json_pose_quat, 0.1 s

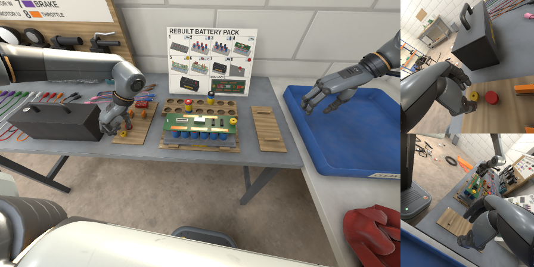R 532 -304 174, 0 0 -100, -10 99 0, 42, tips 17 18 124, 26 76 125, 6 76 125, -13 40 67. L 447 381 54, -1 -1 -100, 57 -82 0, 37, tips 17 -20 124, 26 -73 125, 6 -73 124, -13 -40 66. Base. Head 9 52. Camera 125 13 495, 61 10 -78, 16 -99 0
{"right": {"position": [0.532, -0.304, 0.174], "rotation": [0.001, -0.052, 0.999, 0.001], "gripper": 0.042, "thumb": [0.017, 0.018, 0.124], "index": [0.026, 0.076, 0.125], "middle": [0.006, 0.076, 0.125], "ring": [-0.013, 0.040, 0.067]}, "left": {"position": [0.447, 0.381, 0.054], "rotation": [0.001, 0.954, 0.300, -0.005], "gripper": 0.037, "thumb": [0.017, -0.020, 0.124], "index": [0.026, -0.073, 0.125], "middle": [0.006, -0.073, 0.124], "ring": [-0.013, -0.040, 0.066]}, "base": [0.000, 0.000, 0.000], "head": [0.158, 0.901]}

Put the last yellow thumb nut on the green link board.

{"right": {"position": [0.532, -0.305, 0.174], "thumb": [0.017, 0.017, 0.124], "ring": [-0.013, 0.040, 0.066]}, "left": {"position": [0.446, 0.383, 0.050], "rotation": [0.002, 0.952, 0.305, -0.005], "index": [0.026, -0.074, 0.125]}}
